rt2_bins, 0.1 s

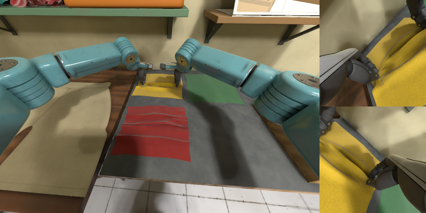R 755 -51 15, 0 0 -100, 100 -5 0, 0, tips 16 41 124, 21 54 125, 4 52 123. L 761 134 15, 1 0 -100, -100 5 -1, 0, tips 16 -40 124, 21 -54 125, 4 -52 124. Base. Head 4 46. Camera 259 6 352, 69 5 -72, 7 -100 0

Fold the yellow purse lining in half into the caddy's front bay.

0 128 128 128 128 128 128 255 129 122 130 128 128 128 128 128 128 128 128 128 128 128 128 255 128 128 128 128 128 128 128 128 128 128 128 128 128 128
